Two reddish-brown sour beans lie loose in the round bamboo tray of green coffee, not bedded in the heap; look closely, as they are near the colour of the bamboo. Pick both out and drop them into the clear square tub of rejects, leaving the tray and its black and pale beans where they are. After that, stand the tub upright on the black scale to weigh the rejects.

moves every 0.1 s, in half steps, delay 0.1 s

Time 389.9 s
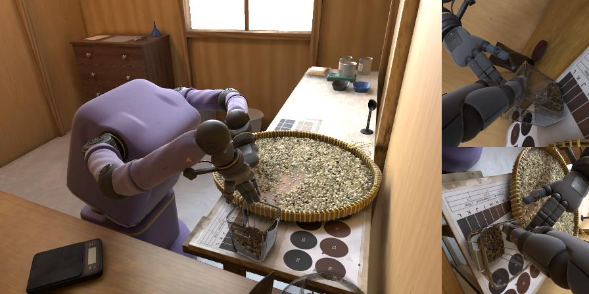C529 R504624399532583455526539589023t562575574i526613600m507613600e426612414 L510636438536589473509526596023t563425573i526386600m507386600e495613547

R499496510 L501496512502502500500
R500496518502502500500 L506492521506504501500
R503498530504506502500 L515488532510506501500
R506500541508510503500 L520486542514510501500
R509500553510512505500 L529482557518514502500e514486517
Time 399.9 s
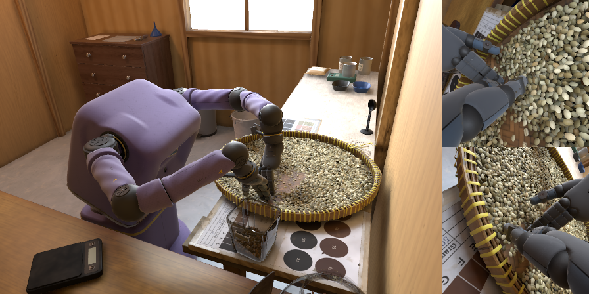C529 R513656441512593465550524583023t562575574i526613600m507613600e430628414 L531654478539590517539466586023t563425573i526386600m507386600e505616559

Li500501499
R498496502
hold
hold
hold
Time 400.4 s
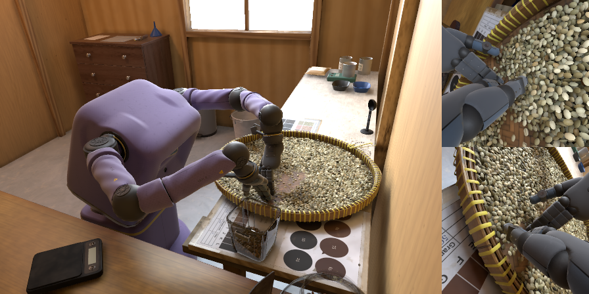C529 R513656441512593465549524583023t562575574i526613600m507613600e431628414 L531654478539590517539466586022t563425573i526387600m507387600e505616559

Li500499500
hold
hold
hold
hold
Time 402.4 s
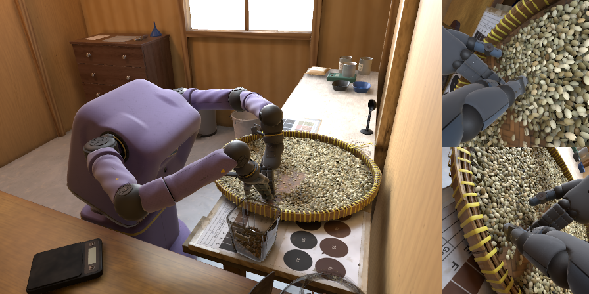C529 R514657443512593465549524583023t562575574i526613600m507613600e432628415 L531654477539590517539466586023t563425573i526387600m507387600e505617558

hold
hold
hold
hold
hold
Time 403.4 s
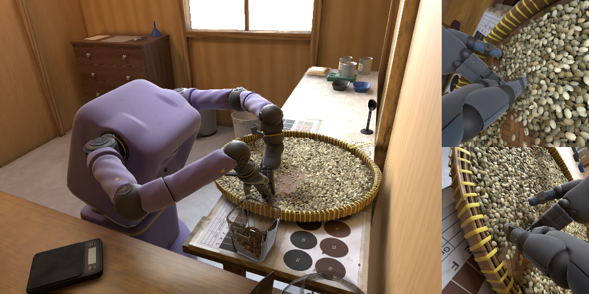C529 R514657443512593465549524583023t562575574i526613600m507613600e432628415 L531654477539590517539466586023t563425573i526387600m507387600e505617558

hold
R500494502498500502500 L498496502
R500492502494500503500 Li500501500
R502490502489500505500
R502490504489500505500 L496496502
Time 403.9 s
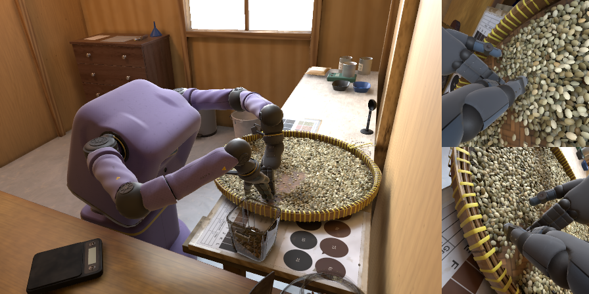C529 R514656443511592462549528583023t562575574i526613600m507613600e433627416 L531654477539590518539466586023t563425573i526387600m507387600e505616558

R502492504494500503500
R502494504496500502500 L498498502
hold
L498498502
R498498502
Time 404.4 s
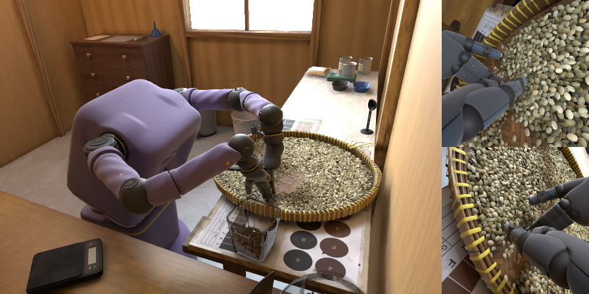C529 R515655443509590458548533581023t562575574i526613600m507613600e435625417 L531654477539590518539466586022t563425573i526387600m507387600e505616558

hold
hold
hold
hold
hold
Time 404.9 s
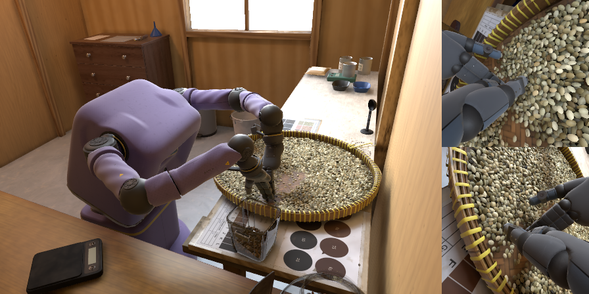C529 R515655443509590458548533581023t562575574i526613600m507613600e435625417 L531654477539590518539466586022t563425573i526387600m507387600e505616558

hold
hold
hold
hold
hold
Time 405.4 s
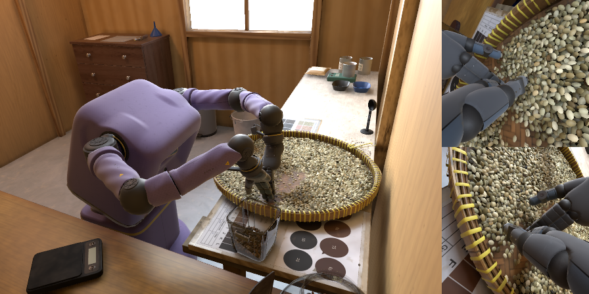C529 R515655443509590458548533581023t562575574i526613600m507613600e435625417 L531654477539590518539466586022t563425573i526387600m507387600e505616558

hold
hold
hold
hold
L498498502
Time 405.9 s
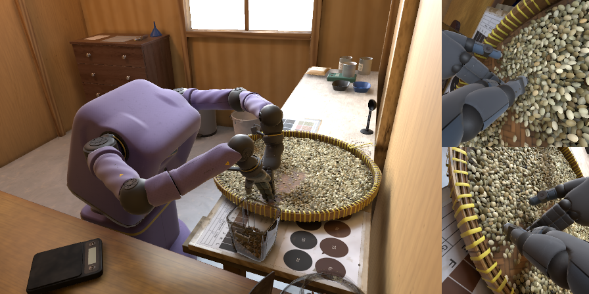C529 R515655443509590458548533581023t562575574i526613600m507613600e435625417 L531654477539590518539466586022t563425573i526387600m507387600e505616558

R500498504 L496498500
L496496500
R500496504 L496496500
R500496504
Li500499500
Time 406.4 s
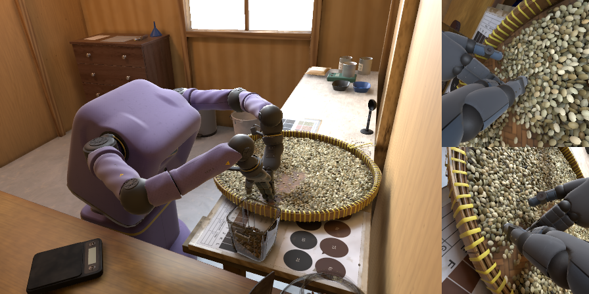C529 R515655443509590458548533581022t562575574i526613600m507613600e435625417 L531654476539590518539466586022t563425573i526387600m507387600e504616557

hold
hold
Ri500501499 Li500499499
hold
hold
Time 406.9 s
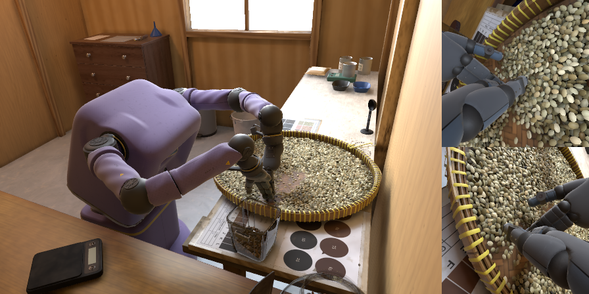C529 R515655444509590458548533581022t562575574i526613600m507613600e435625418 L531654476539590518539466586022t563425573i526387601m507387601e504616557

Li500498499
L498498502
Li500498498
Ri500502499 L496498502
Li500498498
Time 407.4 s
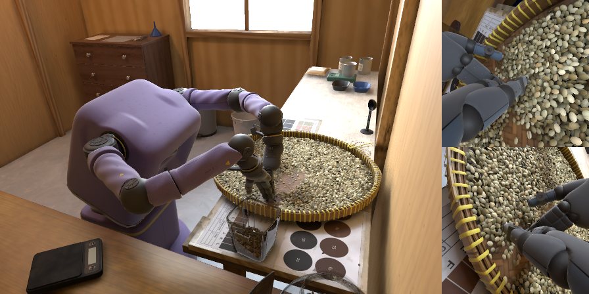C529 R515655444509590458548533581022t562575574i526613600m507613600e435625418 L531654476539590518539466586022t563425573i526387600m507387600e504617557

hold
hold
Ri500502498 Li500497498
hold
hold
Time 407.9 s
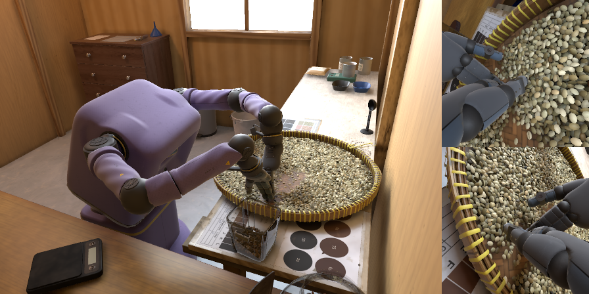C529 R515655443509590458548533581022t562575574i526613600m507613600e435625418 L530654476539590518539466586022t563425573i526387600m507387600e504617557

hold
hold
Li500497498
hold
hold
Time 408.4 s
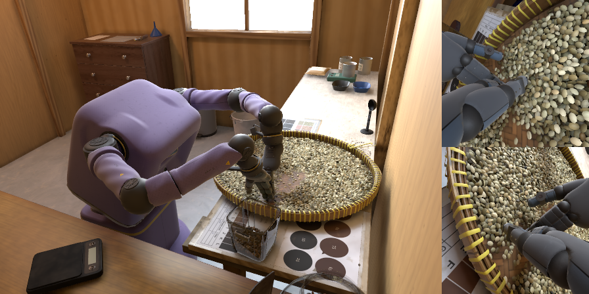C529 R515655443509590458548533581022t562575574i526613600m507613600e435625418 L530654476539590518539466586022t563425573i526387600m507387600e504617557

Ri500503498
hold
Li500496497
hold
hold
hold
Ri500503497
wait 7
Ri500504497
Li500495497
hold
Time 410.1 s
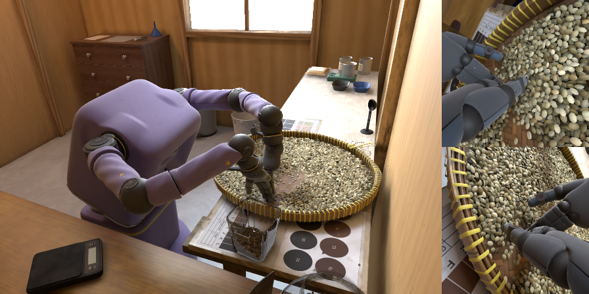C529 R515655443509590458548533581022t562575574i526613600m507613600e435625418 L530654476539590518539466586022t563425573i526387600m507387600e504617557

Li500495496
hold
hold
hold
hold
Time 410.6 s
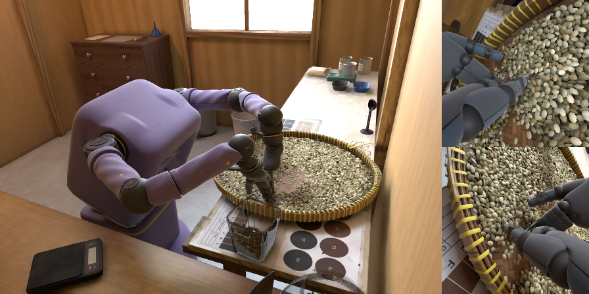C529 R515655443509590458548533581023t562575574i526613600m507613600e435625418 L531654476539590518539466586022t563425573i526387600m507387600e504617557

hold
hold
hold
hold
hold
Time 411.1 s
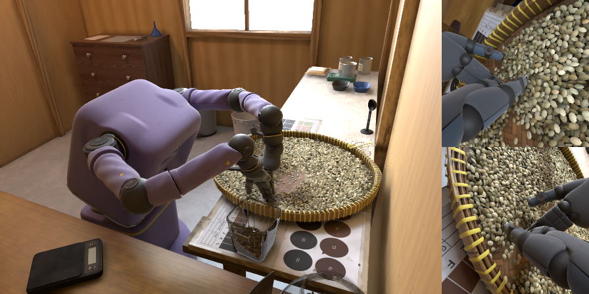C529 R515655443509590458548533581023t562575574i526613600m507613600e435625418 L531654476539590518539466586022t563425573i526387600m507387600e504617557

hold
hold
hold
R500496504i500504497 L498496502i500495496
R500494504
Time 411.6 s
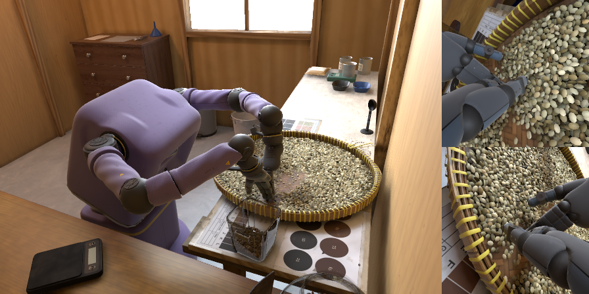C529 R515655443509590458548533581023t562575574i526613600m507613600e435625418 L531654476539590518539466586023t563425573i526387600m507387600e504617557

R500492504 L496494502
R498492504 L496492502
L498494502496500500500
R498494502504500498500 L498496502494500501500
R498496502506500497500 L498498504494500503500
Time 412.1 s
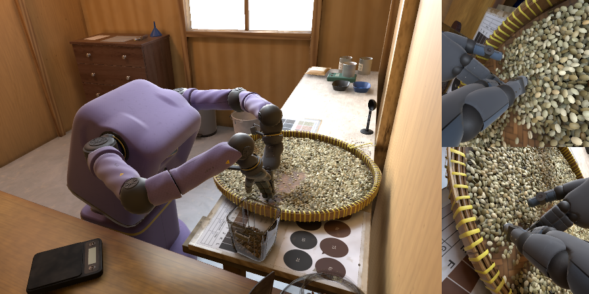C529 R515654443509590458548533581022t562575574i526613600m507613600e435625418 L531654476539590516539467586023t563425573i526387600m507387600e504616557

R498498502509500495500i500505497 L498500504491500505500
R498500502509500495500 L499500506491500505500
R498500502509500495500 L499500506491500505500
R498500500509500495500 L498500504492500503500
R498500500508500497500i500505496 L498502504492500503500e505506511
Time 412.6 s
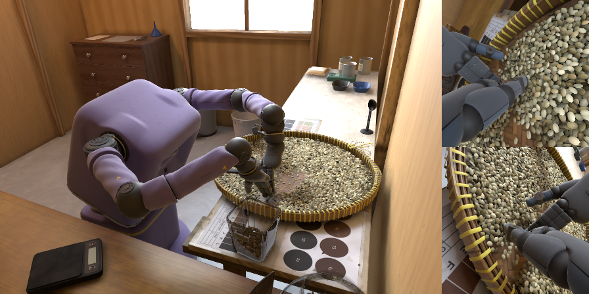C529 R515655443512593465550525583023t562575574i526613600m507613600e433627416 L531654477536593510540475588023t563425573i526387600m507387600e507618561

R498500502508500497500 L498502504489500505500
R498500502509500495500 L498500504489500505500i500495496
R498502502509500495500 L498502504491500505500
R498500502509500495500 L498502502491500505500
R498500502506500497500 L498500502
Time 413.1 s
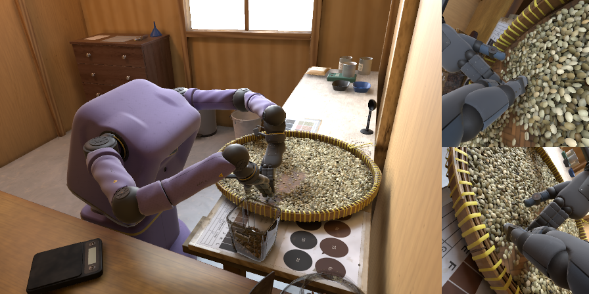C529 R515656442516595472550517585023t562575574i526613600m507613600e430629414 L531655477532595503541484590023t563425573i526387600m507387600e509620565

R500498504504500496500 L498498504496500502500
R500496504
hold
Ri500505496
hold
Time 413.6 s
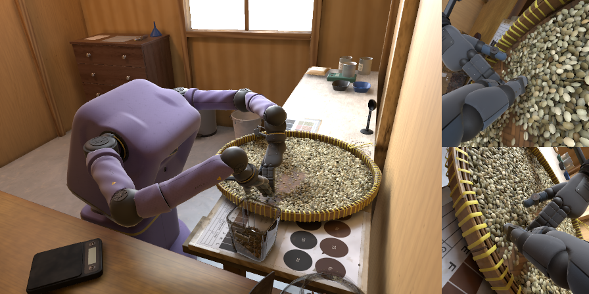C529 R515657442517595475550514585023t562575574i526613600m507613600e429630413 L531656477531595501541486590023t563425573i526387600m507387600e510621567

hold
Li500494496
hold
hold
hold
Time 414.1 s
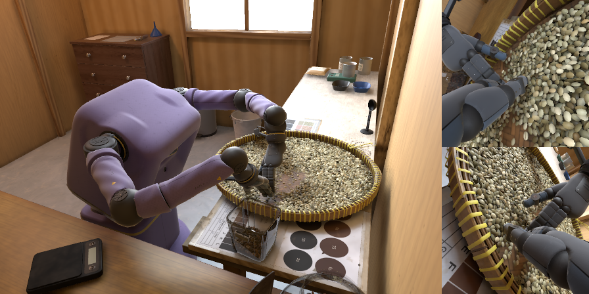C529 R515657442517595475550514585022t562575574i526613600m507613600e429630413 L531656477531595501541486590023t563425573i526386600m507386600e510621567

hold
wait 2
Ri500506495
Li500495496
hold
R500494504 L496494500
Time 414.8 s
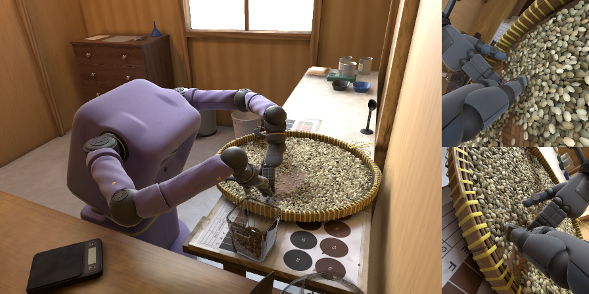C529 R515657442517595475550514585023t562575574i526613600m507613600e429630413 L531656477531595501541486590023t563425573i526386600m507386600e510621567

R500490504 L496492500
R498484504 L496486500
R498480504 L496480500
R500474504 L496476500498500500500
R500470504500498500500 L496472500
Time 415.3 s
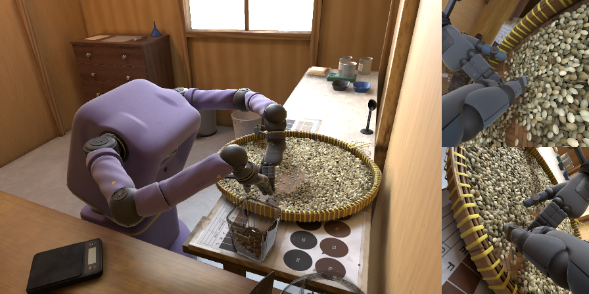C529 R514654442517595474551514585023t562575574i526613600m507613600e429630414 L531654477531595501541486590023t563425573i526387600m507387600e510620567

R500468502498496500500 L494472501496498502500i500495496
R500466500498496500500 L494472499494496501500
R500466500496496500500 L494474499494496501500
R500468498496496500500 L492474495494496499500
R499468494496496500500e507480507 L491474493494496499500
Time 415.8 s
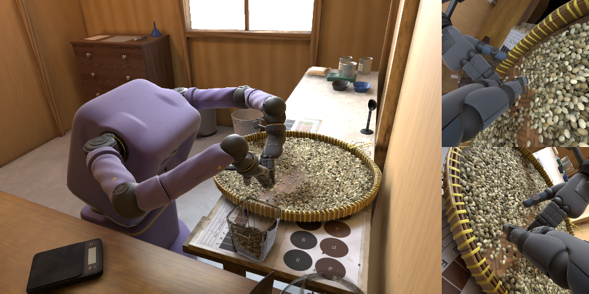C529 R515647441518595473548515586023t562575574i526613600m507613600e431626415 L530647477530595498539490591023t563425573i526387600m507387600e510618567

R499470494496496500500 L489476491494496499500
R497470492494496497500 L489476491492494501500i500494496
R497472490496496498500 L489478489492494501500
R497472488496496500500 L489478487494496499500
R495474489496496500500 L487478487494496499500
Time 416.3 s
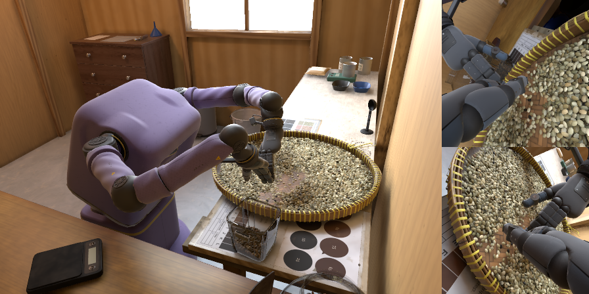C529 R514640438520593470545519587023t562575574i526613600m507613600e431621415 L529642474530595494535495594023t563425573i526387600m507387600e509616567

R495478491496496500500 L487482489494496501500
R497482492496496500500 L489486489
R498486496 L493488491496498500500
R498490500 L494490495
hold
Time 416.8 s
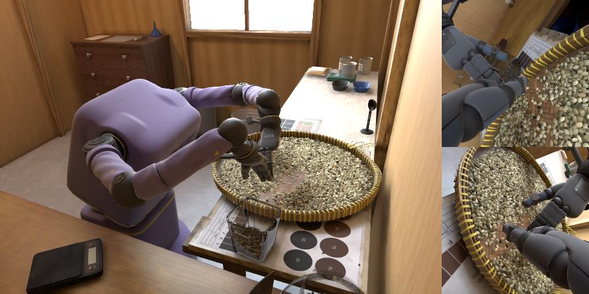C529 R514635434520592468542521588023t562575574i526613600m507613600e432619416 L527639471530595491532499595022t563425573i526387600m507387600e508614566

hold
hold
Li500494495
hold
hold
hold
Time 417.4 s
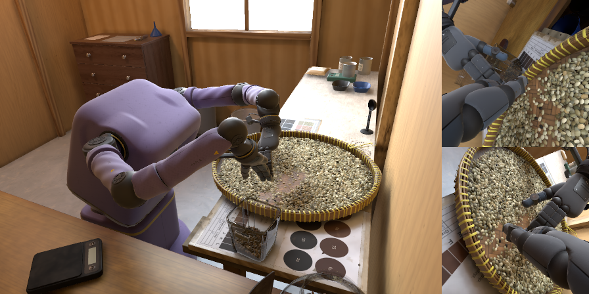C529 R514635434520592468543521588023t562575574i526613600m507613600e431619416 L526638470530595491532499595022t563425573i526387600m507387600e508614566

Li500493495
hold
R500496504 L496496500498500500500
R500494502498498500500i500506496 L496494500e498496496
R498492500 L494492497498498500500
R496488498498498500500 L493490493496498500500
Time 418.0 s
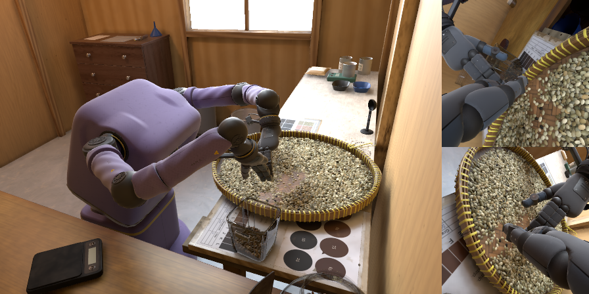C529 R514635434521592467542522588023t562575574i526613600m507613600e432619416 L526638470530595491532499595023t563425573i526387600m507387600e508613566

R495484493498498498500 L489486489494498499500
R495482489496496498500 L487486485494496501500
R493482485496496500500 L486486481494496501500
R494482483496496500500 L486486481494496499500
R494482483496496500500 L484486480492496499500
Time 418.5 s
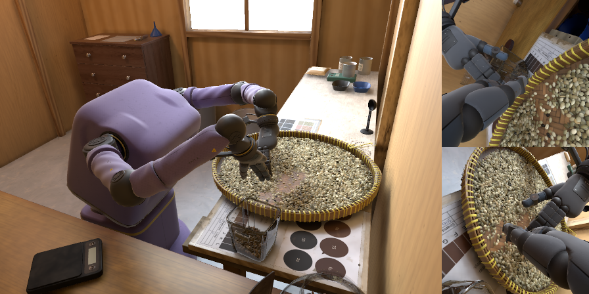C529 R512631430522591465540524588023t562575574i526613600m507613600e431617416 L524636467530595488529503596023t563425573i526387600m507387600e507612564

R494484483494496499500i500506495 L484488478492494499500
R494486483494496499500 L484490478494496499500
R492486481496496500500 L484490478494496499500e488494483
R492486481496496500500i500507495 L484490478492496501500e489494485
R492486481496496498500 L484490478492496499500e489496485
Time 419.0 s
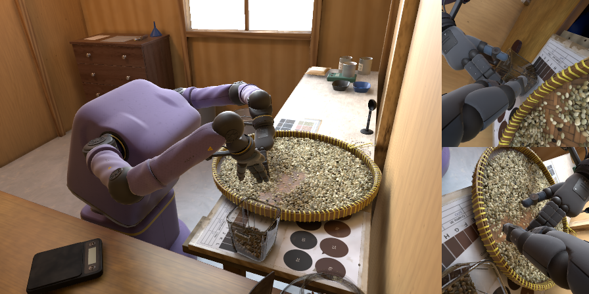C529 R511628424524590463537528589022t562575574i526613600m507613600e430615416 L521634461531594485524508597023t563425573i526387600m507387600e505611561

R494490481494496497500 L484494478492494499500e489496485
R494490481494494499500 L484494476492494499500i500493494e488498481
R492490483496494500500 L484492476494496499500e486504479
R492492483496496500500 L484496476494496499500e486502479
R492492481496496500500 L484496476492496499500e488502481
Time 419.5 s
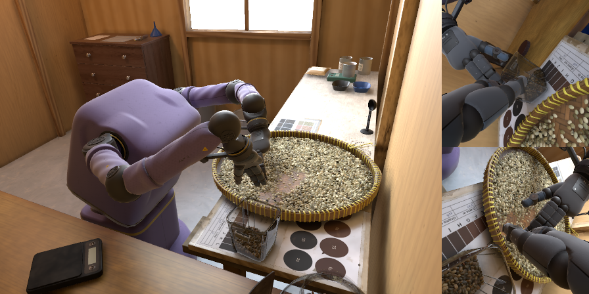C529 R509626417526588460533531589023t562575574i526613600m507613600e429614415 L518634454532593481520513597022t563425573i526387600m507387600e502609558

R492492481494496497500i500507494 L484496478492496499500e490508481
R492496481494496497500 L484498478492494499500
R494496481496496500500 L484500476492494499500
R492496481496494500500 L484498476494496499500i500492494
R492496483496494498500 L484498476494496499500
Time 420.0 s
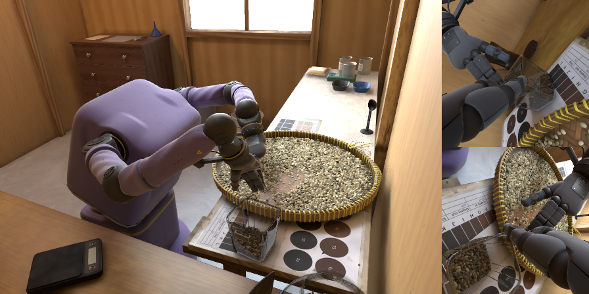C529 R507625410529586457530534589023t562575574i526613600m507613600e428613415 L514634448534591477515519597022t563425573i526387600m507387600e500609554

R492496481496496500500 L482500476492496499500
R492496483494496499500 L484500476492496499500
R493496485494496497500 L484500478492496499500
R493496487496496498500 L486498483494496499500
R495498491498496500500 L489496487496496500500
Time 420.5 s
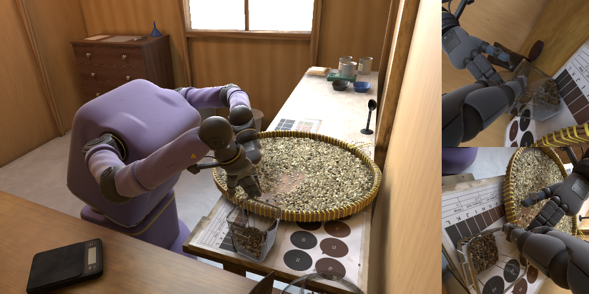C529 R506624404532584455527537589022t562575574i526613600m507613600e426613414 L511636441535590474511524597022t563425573i526387600m507387600e496610549

R496498496498498500500 L491496491496498500500
R498496500 L494494495
Re506492503 L496494498
L496494500
hold
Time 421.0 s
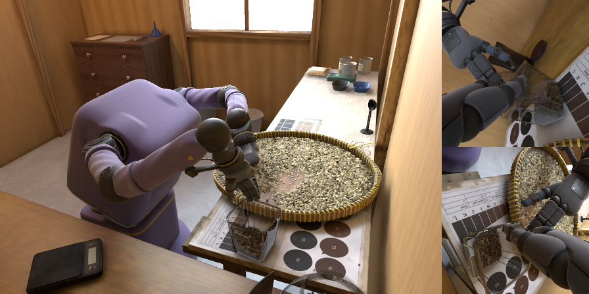C529 R505624402533583455526539589023t562575574i526613600m507613600e425613414 L510636439535590473509525596023t563425573i526387600m507387600e495610547

Li500492494
hold
hold
hold
hold
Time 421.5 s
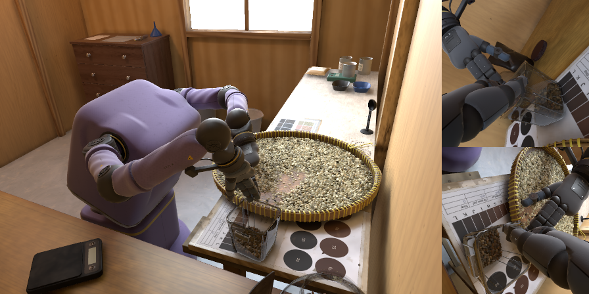C529 R505624402533583454526539589023t562575574i526613600m507613600e425612414 L510636439535590473509525596023t563425573i526387600m507387600e495610547

hold
Ri500508494
hold
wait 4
Li500491493
hold
